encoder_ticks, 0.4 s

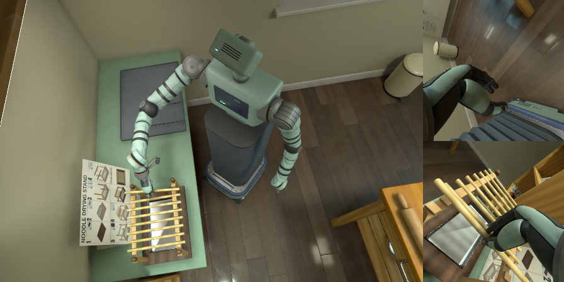R joints 60 33 -40 75 85 -80 17, 590 -95 1066, 2 -3 -100, 69 72 -1, 6, tips 14 29 105, 18 48 106, 4 47 106. L joints -12 16 -10 46 38 -68 148, 40 355 555, 5 -40 -91, 79 -55 28, 30, tips 13 -18 104, 17 -61 105, 3 -60 105. Torso joints 370. Base. Camera 620 382 2300, -30 -29 -91, -60 80 -6
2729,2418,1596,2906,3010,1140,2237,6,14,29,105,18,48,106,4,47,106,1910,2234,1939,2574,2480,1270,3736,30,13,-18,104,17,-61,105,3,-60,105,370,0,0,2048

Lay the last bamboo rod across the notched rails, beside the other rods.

2724,2417,1595,2907,3002,1148,2234,0,14,43,100,17,40,104,4,40,103,1910,2234,1939,2574,2480,1269,3736,30,13,-18,104,17,-61,105,3,-60,105,370,0,0,2048
